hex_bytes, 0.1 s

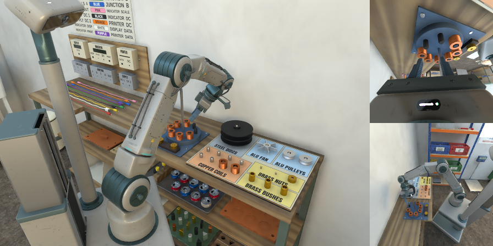R 17 564 1064, -57 81 13, -23 -1 -97, 45. Base. Camera 668, -2 49 87, 100 4 0

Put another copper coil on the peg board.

7AB7858857C17EA7BC975800800800
